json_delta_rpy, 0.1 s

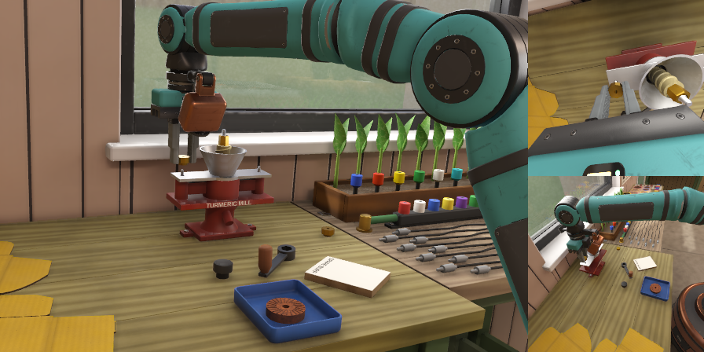R 842 327 153, 0 0 -100, 18 -98 0, 23. Camera -184 552 372, 91 -34 -23, -34 -94 7

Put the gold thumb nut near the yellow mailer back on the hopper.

{"arm": {"position": {"x": -0.1, "y": 0.6, "z": -4.0}, "grip": 0.00}}
